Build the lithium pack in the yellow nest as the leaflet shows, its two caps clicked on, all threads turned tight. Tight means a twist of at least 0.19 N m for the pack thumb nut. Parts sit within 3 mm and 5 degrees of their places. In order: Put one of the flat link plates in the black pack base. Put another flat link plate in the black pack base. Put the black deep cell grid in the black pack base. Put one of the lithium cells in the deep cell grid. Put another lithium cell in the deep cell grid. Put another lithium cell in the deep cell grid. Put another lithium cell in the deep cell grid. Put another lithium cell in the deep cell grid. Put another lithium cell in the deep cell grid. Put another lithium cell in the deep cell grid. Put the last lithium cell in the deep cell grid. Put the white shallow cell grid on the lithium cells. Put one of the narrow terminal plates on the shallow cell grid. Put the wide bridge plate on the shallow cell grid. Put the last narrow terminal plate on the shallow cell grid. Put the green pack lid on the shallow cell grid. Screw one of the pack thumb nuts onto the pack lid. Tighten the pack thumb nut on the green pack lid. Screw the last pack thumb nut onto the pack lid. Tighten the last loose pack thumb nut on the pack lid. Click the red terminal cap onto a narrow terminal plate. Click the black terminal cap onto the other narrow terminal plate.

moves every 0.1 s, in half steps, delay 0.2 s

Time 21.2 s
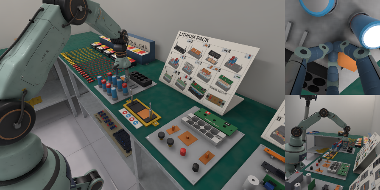C534 R466617461502599490439509579000t500493646i507504647m494505647e438512397

hold
hold
R500480500
R500456500
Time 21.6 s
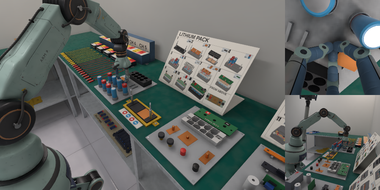C534 R467617460501599490439509579000t500493646i507504647m494505647e438511397

R500436500
R500428500500502500500
R495432504501518498500
R491450506502540497500t500502499
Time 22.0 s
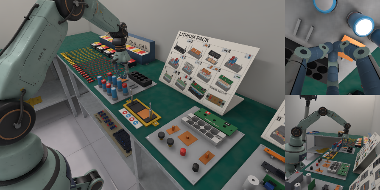C534 R467604460502599490439509579000t500493646i507504647m494505647e436506393

R486474510505566496500t500493501i503502500m496504500
R483492511506584494500t500476501i518511501m480513501
R483502511506590494500t500468500i527516500m470519500
R483504511506590494500t500471499i525514500m473515500
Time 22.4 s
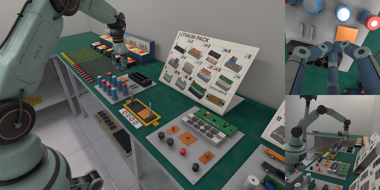C534 R463597462501600493488507599025t500478647i516510647m483512648e434503391

R483504511508592496500t500484499m484508499
R482504510507594497500m494502499
R482504510506594499500t500499500
R485504509506584499500t500501500
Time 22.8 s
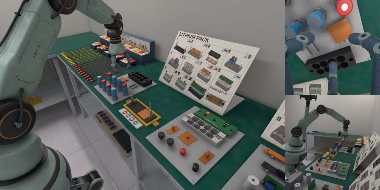C534 R460598465501600498555502584070t500456646i536521647m463522647e433502391

R491502506504556501500
Rm500499500
hold
Rt500501500m501499500
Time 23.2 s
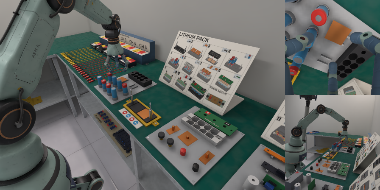C534 R458599466500600500579500561070t500457646i537521647m463522647e432502390

R500504500
R498518499501496498500
R497534498501492498500
R495552497500492500500
R497566498500494500500
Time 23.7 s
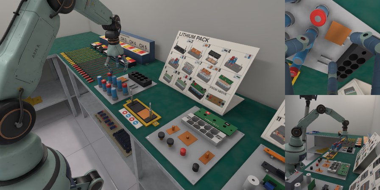C534 R458601466501600500578499563069t500458646i537521647m463521647e432503391

R498562499
R498548499
R500532500500500500500
R500522500
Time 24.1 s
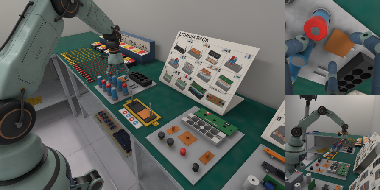C534 R457614465500600500575500566069t500458646i537521647m463521647e434507395

hold
R498504499
hold
hold
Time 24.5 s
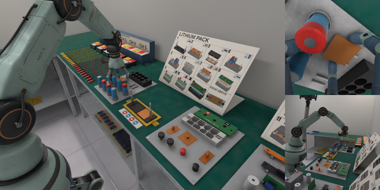C534 R457617465501600500575499566069t500458646i537521646m463521647e434508396

Rt500505500i496498500m504497500
R498504499
Rt500505500i496498500m504497500
Rt500505500i496498500m504497500
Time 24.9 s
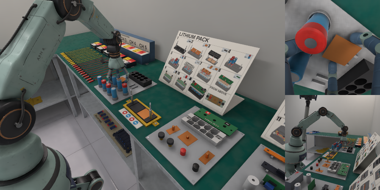C534 R457617465501600501575499566064t500461646i535520646m465520647e434508396

Ri496498500m504497500
Ri496498500m505498500
Rm504498499
Rt500502499i496498499m504498499
